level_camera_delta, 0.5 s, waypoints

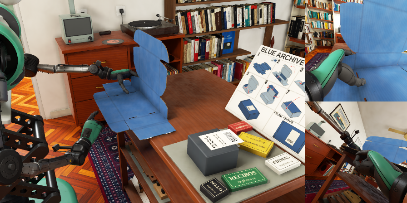R -261 646 1017, 24 46 85, 16 -89 43, 0, tips 33 78 94, 29 110 122, 5 40 64, -10 38 59, -22 37 54. L -101 537 1209, 60 60 -53, -80 38 -47, 76, tips 18 -1 124, 21 -92 126, 4 -92 125, -12 -93 121, -27 -94 107. Base. Camera 1298, -1 46 89, 100 2 0

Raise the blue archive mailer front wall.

R510507540506513499500t500500500i500500500m500500500r500500500l500500500 L500511500503501500499t472499496i501501500m500500500r500500500l500500500 B500500500
